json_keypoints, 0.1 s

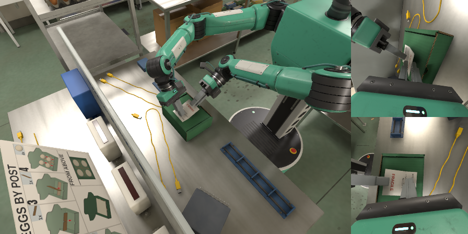R 714 -62 83, -17 48 -86, 94 33 -1, 0. L 648 -68 91, 85 10 -51, -51 -6 -86, 10. Base. Camera 967 360 726, -28 -52 -81, -87 49 -2
{"right": {"points": [734.5, -119.1, 186.1, 704.4, -65.3, 82.7, 723.3, -58.7, 82.6]}, "left": {"points": [545.4, -79.4, 151.8, 640.3, -68.6, 77.7, 655.6, -67.0, 103.5]}, "base": [0.0, 0.0, 0.000]}

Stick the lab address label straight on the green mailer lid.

{"right": {"points": [734.9, -118.9, 183.3, 702.8, -66.1, 79.7, 725.9, -58.1, 79.5]}, "left": {"points": [544.9, -79.1, 152.1, 638.3, -68.8, 75.6, 656.1, -66.8, 105.5]}, "base": [0.1, 0.2, 0.000]}
